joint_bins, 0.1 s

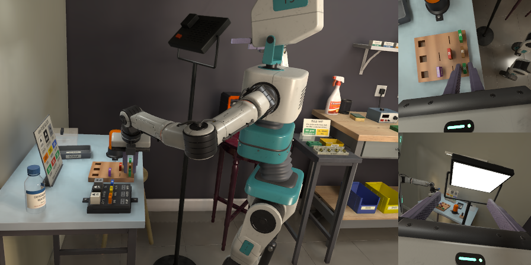R joints -2 63 73 114 -43 85 -19, 294 -346 505, 58 81 -7, 81 -58 8, 128. L joints 43 74 -49 103 -89 68 -35, 465 342 45, 22 -34 -91, -84 -55 0, 20. Torso joints 396. Base. Camera -163 1311 597, 34 -89 -32, -92 -39 10

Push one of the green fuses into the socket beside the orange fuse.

128 128 128 128 128 128 128 255 127 128 128 128 128 127 128 40 128 128 128 128
